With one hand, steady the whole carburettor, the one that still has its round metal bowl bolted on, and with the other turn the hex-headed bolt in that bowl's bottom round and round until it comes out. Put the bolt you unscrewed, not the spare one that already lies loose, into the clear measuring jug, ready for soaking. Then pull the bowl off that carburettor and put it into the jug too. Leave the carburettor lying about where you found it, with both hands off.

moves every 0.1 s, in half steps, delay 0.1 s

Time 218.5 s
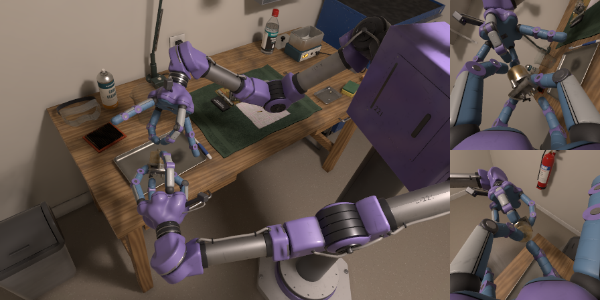C548 R469673405479552417434555551015t500483663i646500657m500517663r360500663 L469684391474500597592532524038t500527676i560500679m496470678r441500678

R500510492489508513500
R500508492r495500496
R500506492r497500497
R499504494
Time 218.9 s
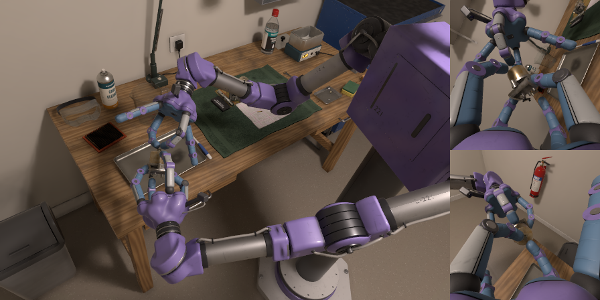C548 R469675403471544415432553550015t500483663i646500657m500517663r355500659 L469684391474500597592532524038t500527676i560500679m496470678r441500678

hold
hold
R502500500
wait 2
Rt500502500m500498500
Rt500505500m500495500
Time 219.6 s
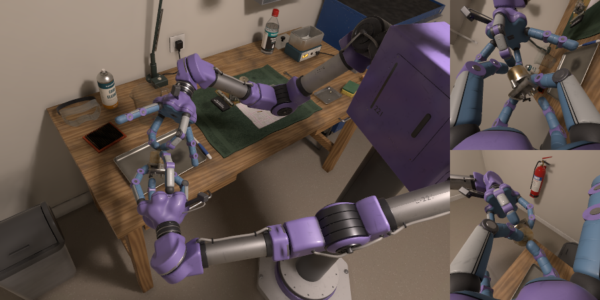C548 R469676402471544415432553550015t500483663i646500657m500517663r354500657 L469684391474500597592532524038t500527676i560500679m496470678r441500678

Rt500505500
Rt500505500m500495500
Rt500505500m500495500
Rt500502500m500498500
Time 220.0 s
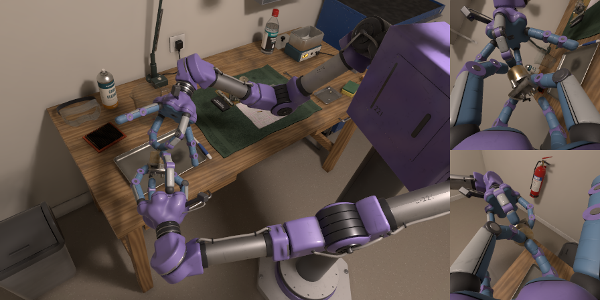C548 R469676402471544415432553550004t500489663i646500657m500512663r354500657 L469684391474500597592532524038t500527676i560500679m496470678r441500678

Rt500506494i498500502m500490491r502500502
Rt500515485i495500505m500477478r507500506
Rt500522478i493500506m500467465r507500506
Rt500523477i492500507m500467464r508500506
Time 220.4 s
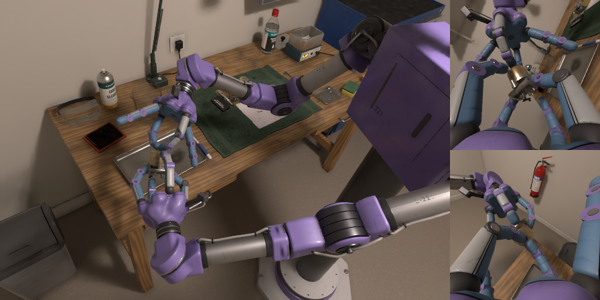C548 R469676402471544415432553550004t500489663i643500660m500512664r358500661 L469684391474500597592532524038t500527676i560500679m496470678r441500678

Ri492500506m500466464r508500506
Rt500523477i492500506r508500506
Ri492500506r508500505
Ri492500505r508500505
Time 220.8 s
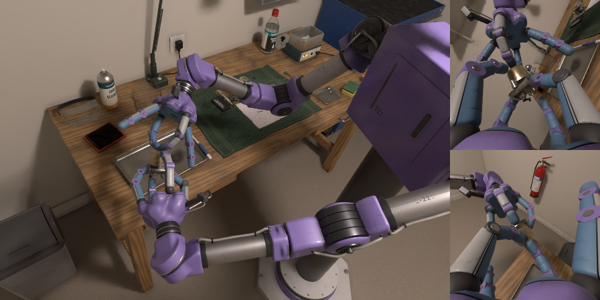C548 R469676402471544415431553550004t500489663i633500668m500512664r367500668 L469684391475500597592532524038t500527676i560500679m495470678r441500678

R500502498i496500503r508500505
R499504496500498500500i498500501r508500505
R500508492i498500501r508500504
R501514487500496502500i500500499r505500502
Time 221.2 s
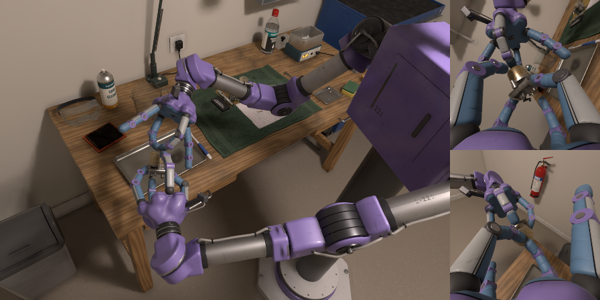C548 R469676402472544415431552550004t500489663i627500672m500512664r377500674 L469685390475500597592532524038t500527676i560500679m495470678r441500678

R502518483500494502500
R502522481500492502500r504500501
R501526479501492504500
R503528477501490504500
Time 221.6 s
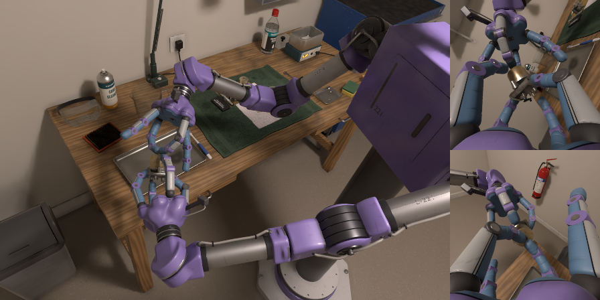C548 R469678400474543414427550547004t500489663i622500675m500512663r384500676 L470686389474501597592532524038t500527676i560500679m493470678r441500678

R503530477501490504500
R503528477501490504500
R505528476501492504500
hold
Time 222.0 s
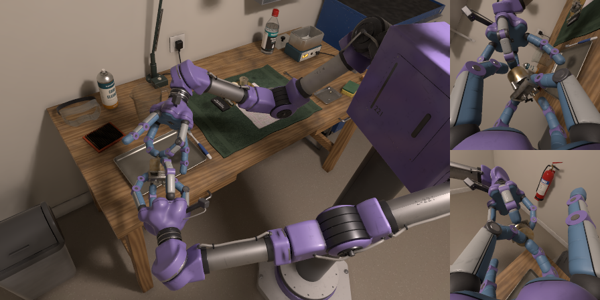C548 R469680398478543412422546542004t500490662i622500675m501513662r385500677 L470688388474502597592532524038t500528676i560500679m491470678r441500678

Rt500523479m499465467
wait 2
R505522485500496502500
R505524485501492506500
R503526485499490506500
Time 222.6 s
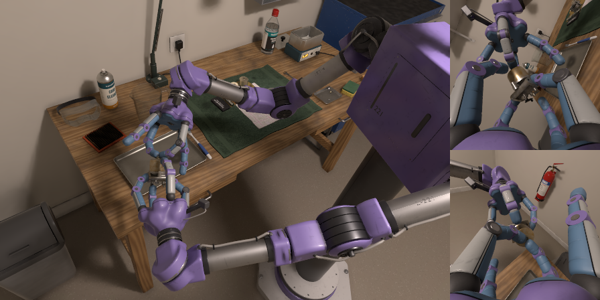C548 R469680398478543412421545541004t500490662i622500675m501513662r385500677 L470688387474502597592532524038t500528676i560500679m491470678r441500678

R503526485500490508500
R505526487502490508500
R505526487502490508500
hold
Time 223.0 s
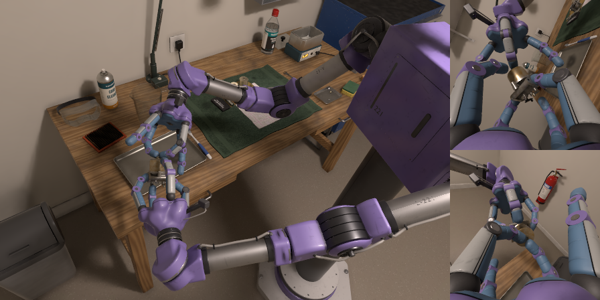C548 R469681398481541411416540536004t500490662i622500675m502513662r385500677 L470688388474502596591533524038t500528676i560500679m491470678r441500678

hold
hold
R503522485501496504500
R503522485501494506500
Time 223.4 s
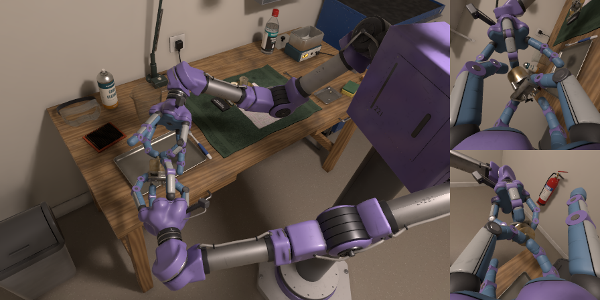C548 R469681398482541410414538534004t500490662i622500675m503513662r385500677 L470688388474502596591533524038t500528676i560500679m491470678r441500678

R503522485501492506500
R502522483501492506500
R502522483502492508500
R502522483502492508500
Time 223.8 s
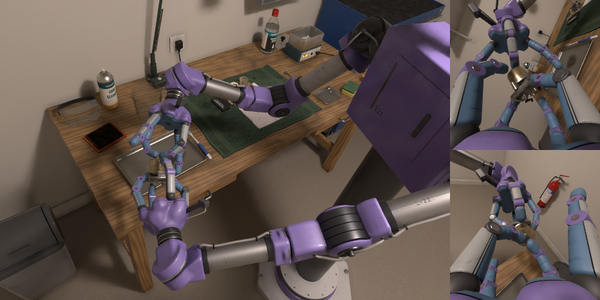C548 R469681398484540410411534530004t500490662i622500675m503513662r385500677 L470688388474502596591533524038t500528676i560500679m491470678r441500678

R503522485501492506500
R503522485501492506500
hold
hold
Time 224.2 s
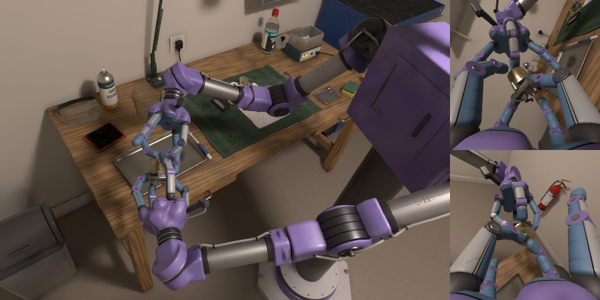C548 R469681398487539409408529526004t500490662i622500675m503513662r385500677 L470688388474502596591532524038t500528676i560500679m490470678r441500678

R502522483501494506500
R503520485501488512500
R503520485500482518500
R501518487501480522500
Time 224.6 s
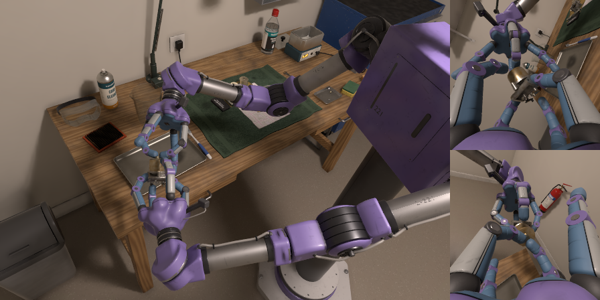C548 R469681398489538408405523521004t500490662i622500675m503513662r385500677 L470688388474502596592532524038t500528676i560500679m490470678r441500678

R502516489501478524500
R500512492502476528500
R501508496500474529500
R502504498500476529500
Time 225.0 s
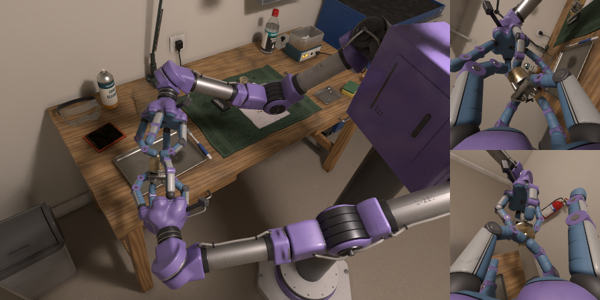C548 R469680399497537407400504505004t500490662i622500675m503513662r385500677 L470687388474502597592532524038t500528676i560500679m490470678r441500678

R500502502501476531500
R500498502501476531500
R501496504502476528500
R499494504503476530500
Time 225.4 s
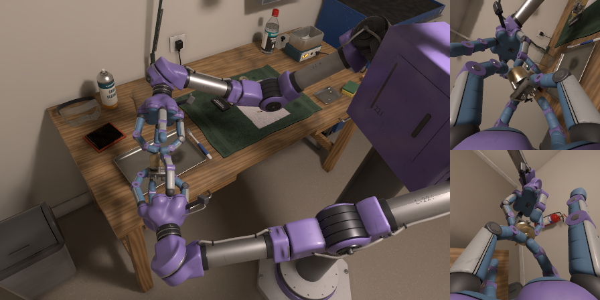C548 R469678401505537407402482488003t500490663i622500675m503513663r385500677 L469685390474501597592532524038t500527676i560500679m492470678r441500678

R499494504501476531500
R499494504500476529500
R499496504502478528500
R498496502502480526500
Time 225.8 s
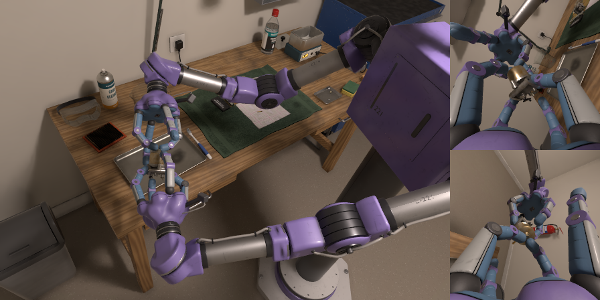C548 R468677402513539409412462471003t500490664i622500675m503512664r385500677 L469684391475500597592532524038t500527676i560500679m495470678r441500678

R500498500501486514500
hold
R500500500500500500500
hold
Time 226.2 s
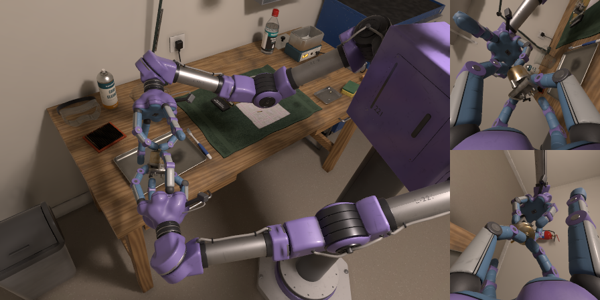C548 R468677403516541410418455464003t500490664i622500675m503512664r385500677 L469684391475500597592532524038t500527676i560500679m496470678r441500678

hold
Rt500513489i503500498m498480484
Rt500500499i501500500m500499500
Rt500498500m500502500
Rt500496500i501500499m500505500
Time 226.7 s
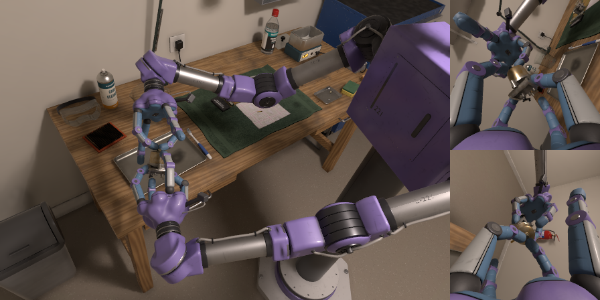C548 R468676403516541410418455464003t500489664i621500676m503511664r385500677 L469684391475500597592532524038t500527676i560500679m496470678r441500678

Rt500494500i507500496m499506500r491500496
Ri514500491m498504500r480500490
Rt500498499i517500488r482500490
Ri513500490m498500499r484500489
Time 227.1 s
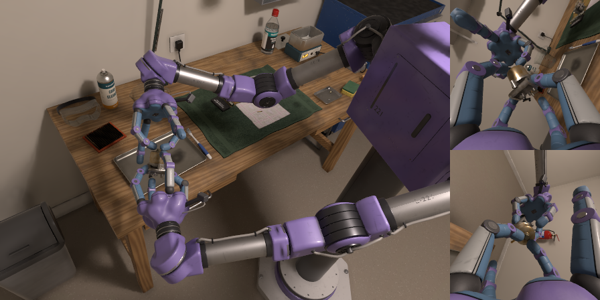C548 R468677403516541410418455464014t500484664i629500671m502517664r375500673 L469684391474500597592532524038t500527676i560500679m496470678r441500678

Ri508500493r487500490
Ri507500494r490500492
hold
hold
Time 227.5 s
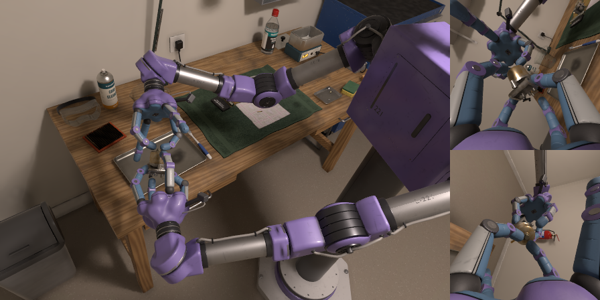C548 R468677403516541410418455465014t500483663i643500661m500517663r357500660 L469684391474500597592532524038t500527676i560500679m496470678r441500678

R500500500503508493500i501500499r499500499
R502498502506522482500r499500499
R506498501511538467500
R506498499516552451500
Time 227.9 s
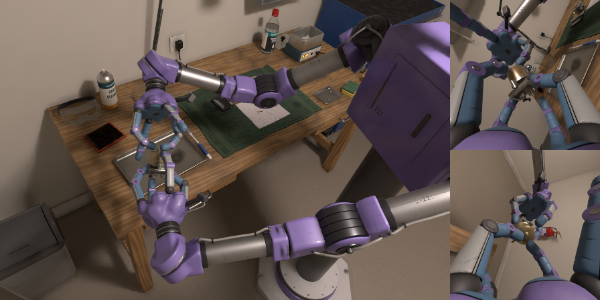C548 R468676403512542410413460470014t500483663i646500658m500516663r355500658 L469684391474500597592532524038t500527676i560500679m496470678r441500678

R506496499517558441500
R505494497515556439500
R503496497515552439500
R502496498512550438500
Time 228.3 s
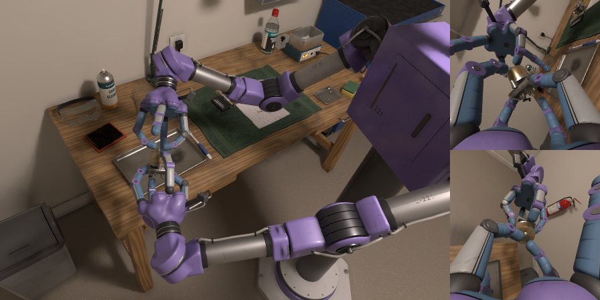C548 R469676403496552414400501506014t500483663i646500658m500517663r354500657 L469684391474500597592532524038t500527676i560500679m496470678r441500678

R502496498512550434500
R500498498509550432500
R499496496507550433500
R500498498505550431500
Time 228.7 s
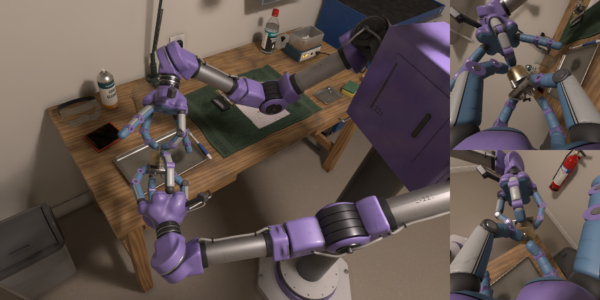C548 R469676402492562422420543542014t500483663i646500658m500517663r354500657 L469684391474500597592532524038t500527676i560500679m496470678r441500678

R500498498501550432500
R498500500498550437500
R498500500499540451500
R500500500498528466500
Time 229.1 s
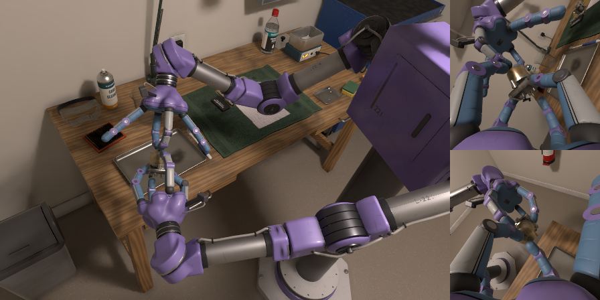C548 R469676402496566425470571564014t500483663i646500658m500517663r354500657 L469684391474500597592532524038t500527676i560500679m496470678r441500678

R500500500500516482500
hold
hold
hold
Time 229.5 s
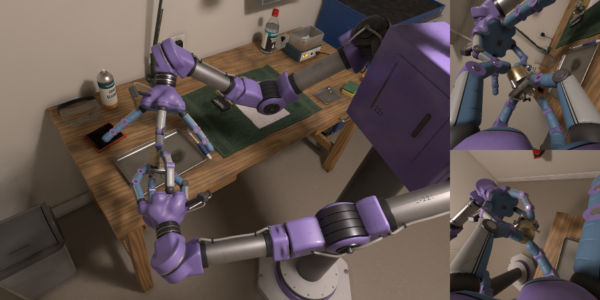C548 R469676402496566425491575566014t500483663i646500658m500517663r354500657 L469684391474500597592532524038t500527676i560500679m496470678r441500678

Rt500505500m500495500
hold
Rt500505500m500495500
Rt500505500m500495500
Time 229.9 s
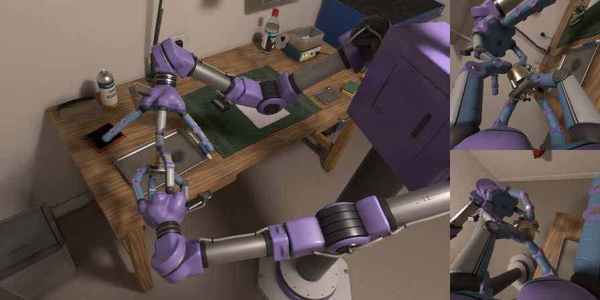C548 R469676402496566425491574566005t500488663i646500658m500513663r354500657 L469684391474500597592532524038t500527676i560500679m496470678r441500678

Rt500500499m500495500
Rt500502498m500496497
Rt500512489i495500504m500483484r505500504
Rt500521482i493500506m500473472r508500506
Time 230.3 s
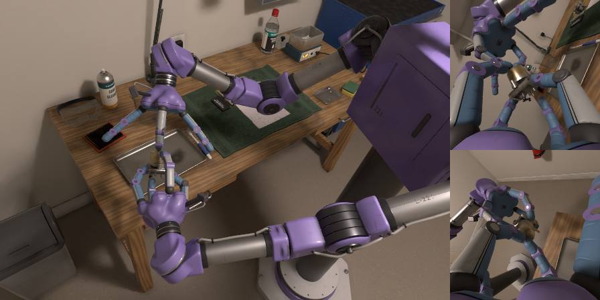C548 R469676402496566425491574566003t500488663i646500658m500511664r354500658 L469684391474500597592532524038t500527676i560500679m496470678r441500678

Rt500524477i492500506m500468464r508500506
Rt500523478i492500506r508500506
Rt500524477i492500506m500466463r508500506
Ri492500505r508500505
